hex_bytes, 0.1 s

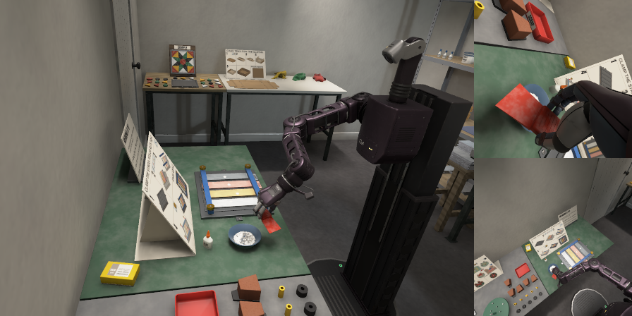R 139 654 865, -18 95 26, -83 0 -56, 36, tips 13 13 105, 20 61 105, 6 61 105, -9 36 47, -18 35 43. Base. Camera 765, 3 46 89, 100 -7 0

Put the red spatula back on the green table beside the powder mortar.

83579D82982F88B8A8BDF800800800800800800800800800800800800800800800800800800
